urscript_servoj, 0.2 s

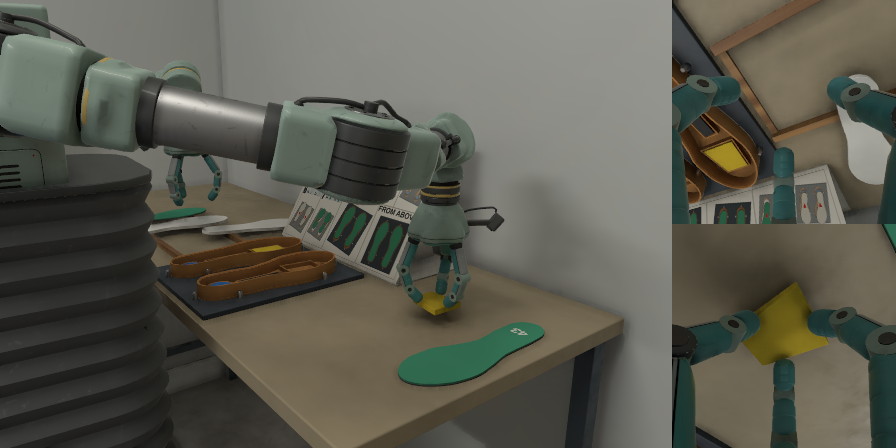R joints 75 32 -79 69 -137 106 -29, 602 -243 843, 0 0 -100, -85 -53 0, 40, tips 0 -28 146, 24 14 147, -25 14 147. L joints 67 65 -63 128 -138 124 116, 380 312 929, 1 -1 -100, -16 99 -1, 70, tips 0 43 147, 37 -21 147, -37 -21 147. Torso joints 354. Base. Camera 42 -866 1176, 50 83 -26, 86 -52 -1
servoj([1.3086, 0.5558, -1.3834, 1.2054, -2.3837, 1.8537, -0.5130]) # right
rq_move(182) # right
set_thumb([0.000, -0.028, 0.146]) # right
set_index([0.024, 0.014, 0.147]) # right
set_middle([-0.025, 0.014, 0.147]) # right
servoj([1.1710, 1.1294, -1.1053, 2.2271, -2.4072, 2.1659, 2.0210]) # left
rq_move(130) # left
set_thumb([0.000, 0.043, 0.147]) # left
set_index([0.037, -0.021, 0.147]) # left
set_middle([-0.037, -0.021, 0.147]) # left
set_torso([0.354])
set_base([0.000, 0.000, 0.0000])

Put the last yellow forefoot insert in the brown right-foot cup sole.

servoj([1.3440, 0.5262, -1.3610, 1.3315, -2.4303, 1.9689, -0.1968]) # right
rq_move(209) # right
set_thumb([0.000, -0.023, 0.145]) # right
set_index([0.019, 0.010, 0.145]) # right
set_middle([-0.018, 0.010, 0.145]) # right
servoj([1.1705, 1.1303, -1.1050, 2.2271, -2.4069, 2.1651, 2.0209]) # left
set_index([0.037, -0.021, 0.146]) # left
set_middle([-0.038, -0.021, 0.147]) # left
set_base([0.000, 0.000, 0.0005])
